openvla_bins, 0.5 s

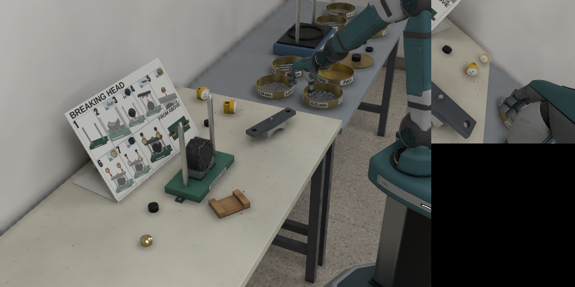R 288 -189 1805, 5 71 70, -62 -53 58, 63, tips 15 8 125, 21 86 126, 4 86 126. Base. Camera 1013, -5 -83 -56

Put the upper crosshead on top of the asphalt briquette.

67 180 138 153 91 156 166 128 128 128 128 128 128 128 128 128 128 128 128
